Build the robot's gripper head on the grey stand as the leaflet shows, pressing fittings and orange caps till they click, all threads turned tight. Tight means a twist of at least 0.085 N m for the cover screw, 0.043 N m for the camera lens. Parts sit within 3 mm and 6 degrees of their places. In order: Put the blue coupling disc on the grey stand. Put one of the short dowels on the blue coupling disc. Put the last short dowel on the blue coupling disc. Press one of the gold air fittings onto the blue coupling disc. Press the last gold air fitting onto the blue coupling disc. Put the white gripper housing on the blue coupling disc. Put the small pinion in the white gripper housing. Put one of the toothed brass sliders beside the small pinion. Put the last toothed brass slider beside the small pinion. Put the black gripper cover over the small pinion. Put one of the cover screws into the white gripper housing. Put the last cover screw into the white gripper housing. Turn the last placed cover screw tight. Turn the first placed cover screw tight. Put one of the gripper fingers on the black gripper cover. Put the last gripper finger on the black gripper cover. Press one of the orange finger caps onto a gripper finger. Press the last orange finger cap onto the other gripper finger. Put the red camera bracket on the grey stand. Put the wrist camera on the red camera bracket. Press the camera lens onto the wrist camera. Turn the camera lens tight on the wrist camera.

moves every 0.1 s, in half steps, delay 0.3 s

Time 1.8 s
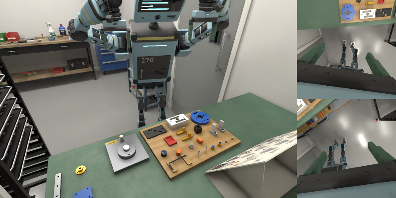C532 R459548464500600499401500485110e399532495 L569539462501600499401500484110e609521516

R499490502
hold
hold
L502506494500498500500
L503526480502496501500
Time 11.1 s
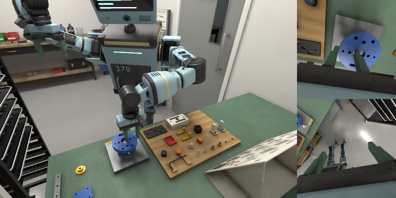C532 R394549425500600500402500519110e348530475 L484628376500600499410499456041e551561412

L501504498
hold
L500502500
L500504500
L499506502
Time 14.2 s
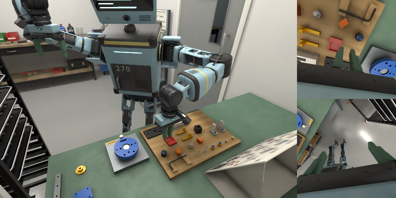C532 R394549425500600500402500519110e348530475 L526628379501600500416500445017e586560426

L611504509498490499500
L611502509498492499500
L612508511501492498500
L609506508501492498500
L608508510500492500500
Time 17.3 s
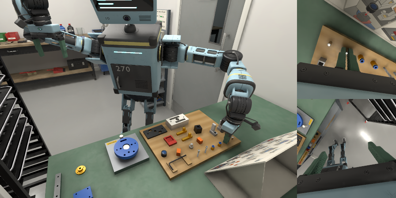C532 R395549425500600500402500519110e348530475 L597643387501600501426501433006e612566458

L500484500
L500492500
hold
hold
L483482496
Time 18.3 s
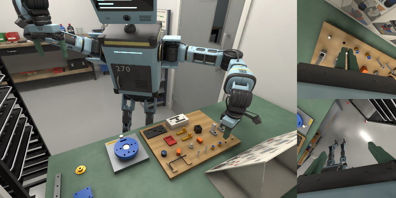C532 R395549425500600500402500519110e348530475 L594634387500600501426501433006e612564459

L392494487
L390492486
L392492485
L392494485e447488442
L390494486e441486442
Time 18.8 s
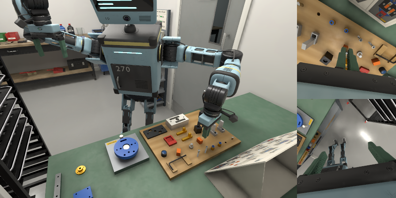C532 R395549425500600500402500519110e348530475 L565629382501600501426502433006e605562446

L393492486
L393494486
L393492486
L390492486
L392492485e417492456
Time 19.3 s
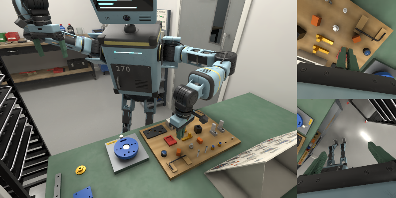C532 R395549425500600500402500519110e348530475 L535627378501600501426502433006e589559429

L392492485
L392492485498502499500
L393494486
L392498487
L398502487499500502500
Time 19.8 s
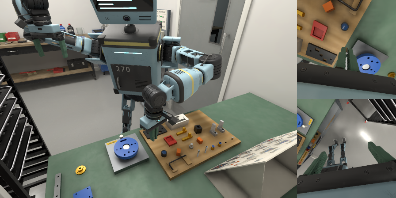C532 R394549425500600500402500519110e348530475 L505625373501600501426502433006e567558416

L406510486
L431522490
L458526495
L484518497
hold
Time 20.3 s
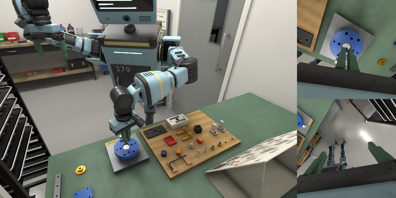C532 R394549425500600500402500519110e348530475 L477625369502600501426502433006e540561410

L501500498
hold
hold
L500504500
L501508498499502502500
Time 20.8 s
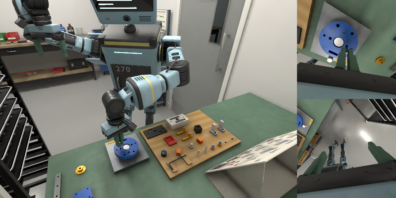C532 R395548425500600500402500519110e348530475 L471629368502600500426501433006e534563410

L501510498
L501508498
L500508500
L500508500
L502510501
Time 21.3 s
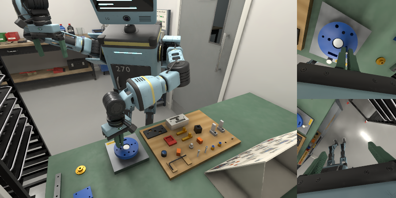C532 R395549425500600500402500519110e348530475 L471630368501600500425501434006e534564410

L500510500
L500514500
L500512500
L500508500
L500504500
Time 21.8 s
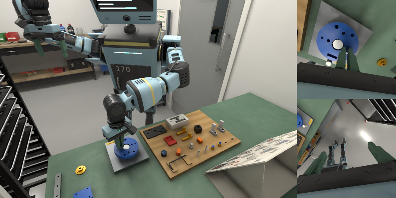C532 R395549425500600500402500519110e348530475 L471633368501600500425501434006e534565410

L500502500
L500502500
hold
hold
L500502500500500500510
L500502500500500500508
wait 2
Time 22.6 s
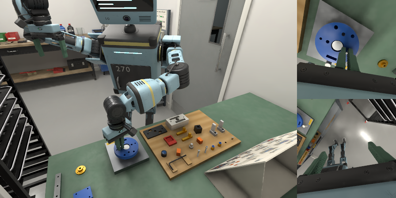C532 R395549425500600500402500519110e348530475 L471634368501600500425501434006e534566410

L500486500
L500464500
L522450502
L557454510e560464502
L584468514500500500503
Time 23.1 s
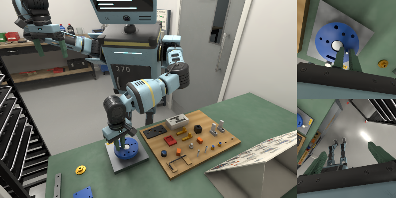C532 R395549425500600500402500519110e348530475 L472634368501600500425501434014e534566410

L597486517
L604502517
L603504516
L603504516
L604506517503498500500
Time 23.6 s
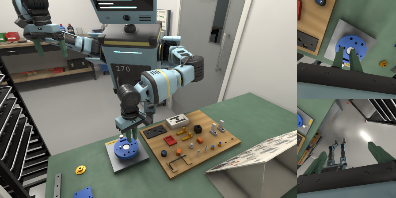C532 R395548425500600500402500519110e348530475 L485624370501600499425500434017e552559412

L604506517
L603508516e580498544
L603508516e575498547
L603506516e574502552
L601506517e567504554
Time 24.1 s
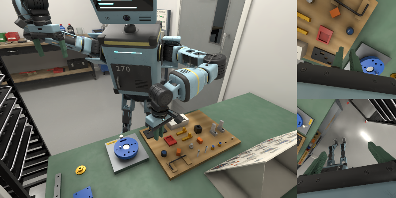C532 R395549425500600500402500519110e348530475 L516625376501600500426501433017e577559421

L604508517
L603504516
L604510517
L603508516
L603506516
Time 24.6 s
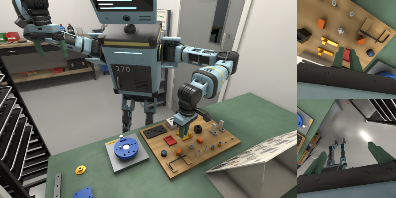C532 R395548425500600499402500519110e348530475 L544627381500600500426500433017e597560436

L604506517
L604506517500498500500
L603508516
L601510515
L598514515
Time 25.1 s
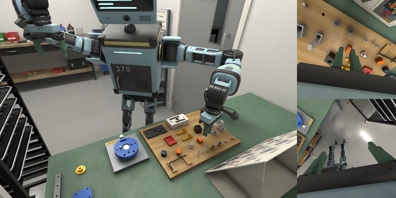C532 R395549425500600500402500519110e348530475 L573629386500600501425501433017e609563452

L593520516500500497500
L574526513
L548530508
L523526503
L507512501
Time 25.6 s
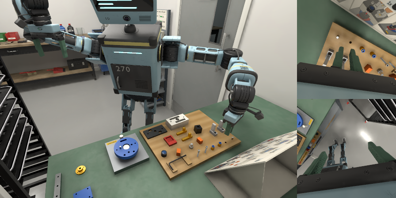C532 R395549425500600500402500519110e348530475 L600633391500600501426501433017e615565465

hold
hold
L498508499
L498516499
L500522500
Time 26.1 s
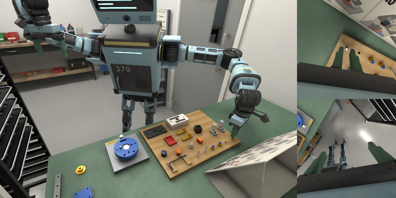C532 R394549425500600500402500519110e348530475 L607637392501600501426501433017e615565466

L500524500
L500518500
L500508500
hold
hold
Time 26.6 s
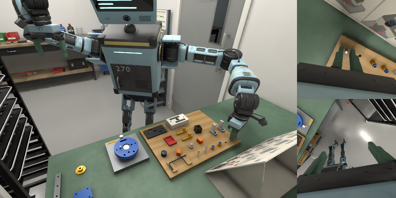C532 R395549425500600500402500519110e348530475 L607642392501600501426501433017e615566465

L500500500500500500483
hold
hold
hold
hold
L500496500
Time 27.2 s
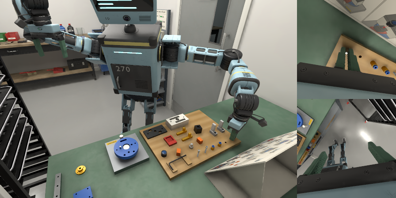C532 R395549425500600500402500519110e348530475 L607643392501600501426501433008e615566465

L500490500
L500480500
L500476500
L500478500
L500484500
L500492500
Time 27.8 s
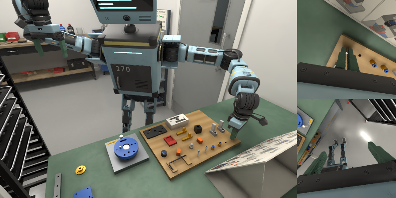C532 R395549425500600500402500519110e348530475 L607641392501600501426501433006e615566466

hold
hold
L483482499
L461466494
L432466489
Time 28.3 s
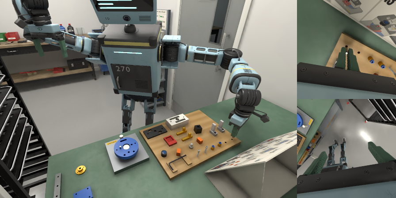C532 R395549425500600500402500519110e348530475 L607637392501600501426501433006e615565466

L408474487e488488467
L396482486e483486458
L393488486
L394494489502500501500
L393490486
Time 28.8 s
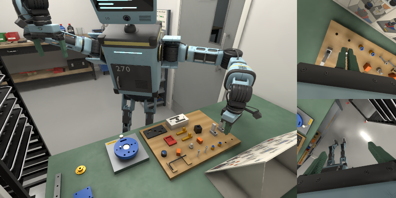C532 R395548425500600500402500519110e348530475 L596631391501600500426501433006e614564463

L392494485
L392494485
L393492486e454488440
L393492486500502503500e448486440
L393492486e442488441
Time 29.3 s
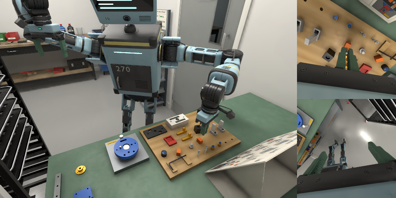C532 R395548425500600500402500519110e348530475 L564628386501600501426501433006e606562448

L393494486
L396494486
L394492484
L394492484
L393494486
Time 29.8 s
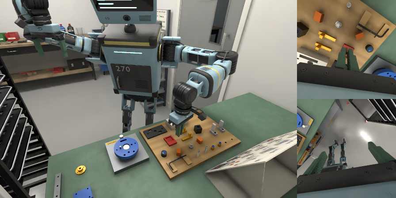C532 R395548425500600500402500519110e348530475 L537626382501600501426501433006e591559431

L393494486e413492458
L395496487
L398502487
L409510488
L435520491
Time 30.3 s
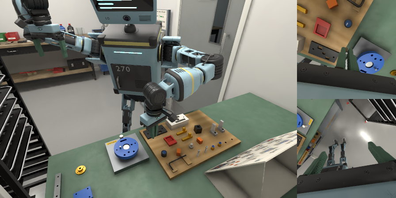C532 R395549425500600500402500519110e348530475 L505624377501600501426501433006e569558417

L461526494
L484518497
hold
L501500498
hold
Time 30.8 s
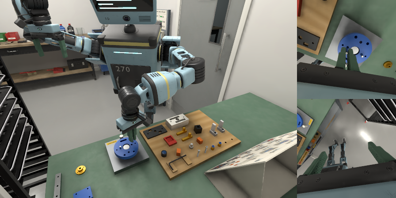C532 R394549425500600500402500519110e348530475 L484628374501600501426501433006e550561411

hold
L498504499498502499500
L497508500
L499510502
L500508500
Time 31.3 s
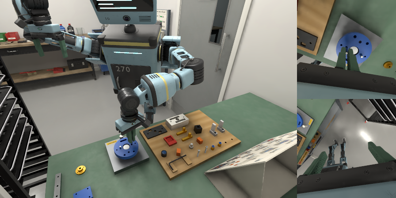C532 R395549425500600500402500519110e348530475 L484629374501600500425501433006e549561411

L500508500
L500508500
L500510500
L502512501
L502516501
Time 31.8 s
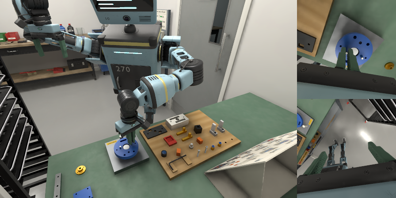C532 R395549425500600500402500519110e348530475 L483631374501600500425501434006e549562411

L501516498
L500508497
hold
L500504500
hold
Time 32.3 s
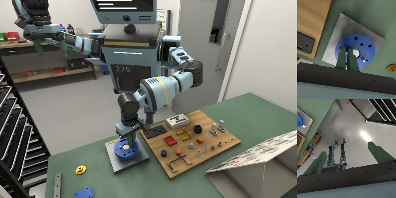C532 R394549425500600500402500519110e348530475 L483634374501600500425501434006e548564411

hold
hold
L500504500500500500510
L500504500500500500508
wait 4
L498498499
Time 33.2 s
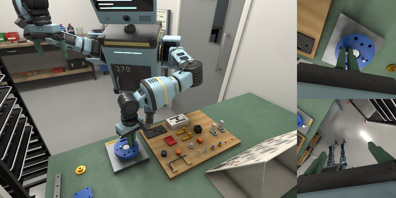C532 R395549425500600500402500519110e348530475 L483634374501600500425501434006e548564411

L500474500
L507454501
L539450503
L575462506500500500507
L596478505e585480522
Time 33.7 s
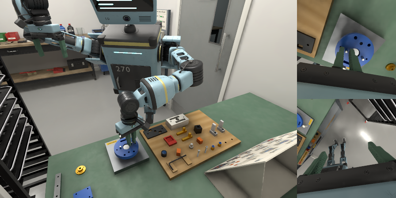C532 R394548425500600500402500519110e348530475 L483631374501600500425500434014e549563411

L603494506e585488528
L606502506e586498533
L606506506e582504538
L605508507503498500500e577504541
L605508507
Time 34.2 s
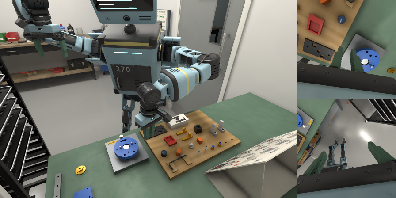C532 R395548425500600500402500519110e348530475 L506624375501600499425500434021e567558416

L605510507
L605508507
L605508507
L606508506
L605508507
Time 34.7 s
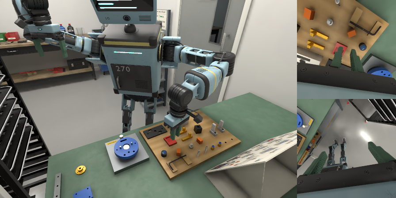C532 R395549425500600500402500519110e348530475 L535626378500600500425501433021e588559428

L605508507e544500551
L605510507498498499500
L603510506
L597516504
L587524503501500498500
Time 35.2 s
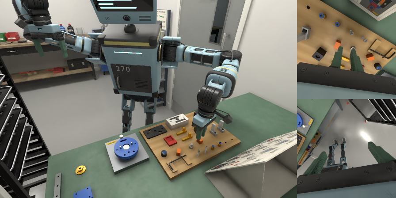C532 R395549425500600500402500519110e348530475 L564628380500600501426501433021e603561443

L562530503
L536530503
L516520503
hold
hold
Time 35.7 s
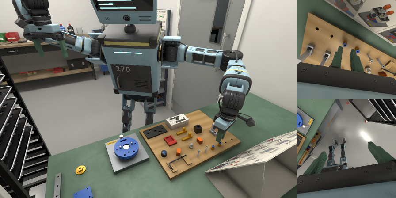C532 R395548425500600500402500519110e348530475 L586634382500600501426501433021e609564453

hold
L500506497
L500512497
L501516498
L500514500
L500510500
